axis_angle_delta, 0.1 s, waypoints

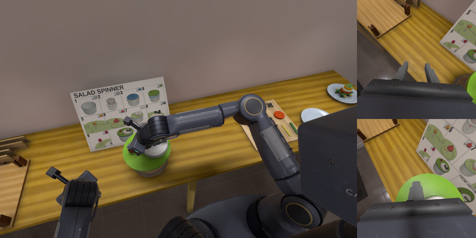R 449 314 172, 32 56 -77, 87 -49 0, 0. L 327 516 185, 49 41 -76, 64 -77 0, 45. Base. Camera -1 212 840, 62 -15 -77, -26 -97 -2

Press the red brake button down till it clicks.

right position: 0.0 0.0 -0.2; rotation: 0.46 -0.53 -0.71 0.7; gripper: 0.0
left position: 0.0 0.0 0.0; rotation: 0.83 0.23 -0.51 0.4
base: 0.0 0.0 0.0
